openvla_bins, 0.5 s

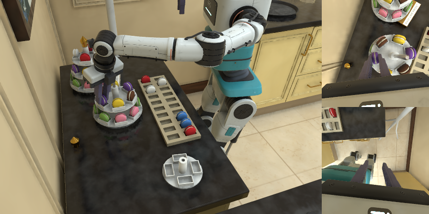R 101 -492 1303, 1 77 64, -10 -63 77, 50. L -218 -32 958, -22 59 78, 70 -46 55, 21. Base. Camera 707, -1 -77 -64

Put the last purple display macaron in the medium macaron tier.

128 128 128 128 128 128 100 128 130 130 128 128 127 70 128 128 128
